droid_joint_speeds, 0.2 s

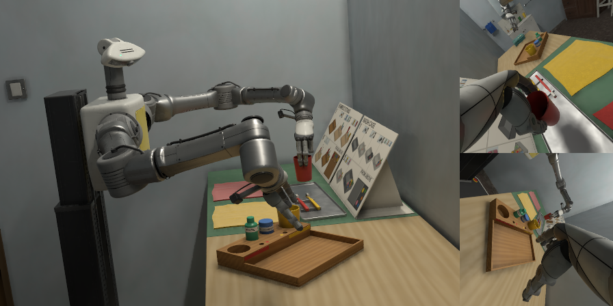R joints 16 85 0 73 133 -90 -109, 531 -619 966, 45 18 -87, -9 98 15, 104, tips 9 -10 133, 25 112 135, 6 113 135, -11 113 131. L joints 75 55 -66 87 118 -68 -54, 671 162 920, 0 0 -100, 11 99 0, 58, tips 13 -14 134, 26 -88 135, 7 -88 135, -11 -45 61. Torso joints 648. Base. Camera 396 -1998 1416, 0 98 -20, 100 -2 -10

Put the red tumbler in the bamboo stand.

[0.00, 0.00, 0.00, 0.00, 0.00, 0.00, 0.00, 0.00, 0.000, 0.000, 0.000, 0.000, 0.000, 0.000, 0.000, 0.000, 0.000, 0.000, 0.000, 0.000, 0.00, 0.01, 0.00, 0.01, 0.00, 0.00, 0.00, 0.58, 0.000, 0.000, 0.000, 0.000, 0.000, 0.000, 0.000, 0.000, 0.000, 0.000, -0.011, -0.006, 0.000, 0.000, 0.000, 0.00]
